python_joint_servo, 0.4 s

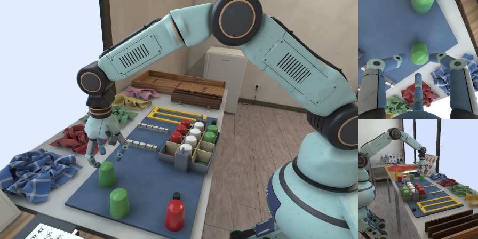R joints -12 43 72 -2 57 -7, 586 125 911, 0 0 -100, 94 34 0, 52, tips 0 -34 146, 30 17 146, -30 17 147. Torso joints 271. Base. Camera 265 562 1331, 20 -86 -47, -96 -26 8
arm.servo_j([-0.205, 0.754, 1.259, -0.034, 0.992, -0.126])
arm.gripper.move(0.052)
arm.move_thumb(0.000, -0.034, 0.146)
arm.move_index(0.030, 0.017, 0.146)
arm.move_middle(-0.030, 0.017, 0.147)
torso.move(0.271)
base.move(0.000, 0.000, 0.000)

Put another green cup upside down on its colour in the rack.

arm.servo_j([-0.207, 0.766, 1.251, -0.034, 0.985, -0.123])
arm.move_index(0.029, 0.016, 0.146)
